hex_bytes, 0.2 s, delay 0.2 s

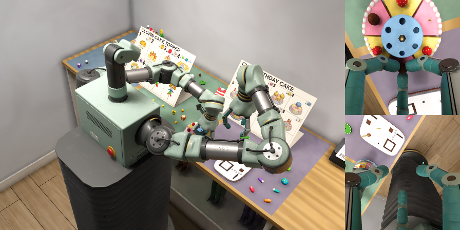R 289 907 912, 0 100 0, -66 0 -75, 53, tips 0 -35 147, 30 17 147, -30 18 146. L 204 1180 1122, -7 99 14, 51 -8 86, 12, tips 0 14 132, 12 -7 132, -12 -7 132. Base. Camera 2018, 3 68 73, 100 -4 0

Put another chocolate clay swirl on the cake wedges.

800800800800800800A068008008008008008008008008007FE7F685F8068057E6FFF800800800800800800800800800800800800
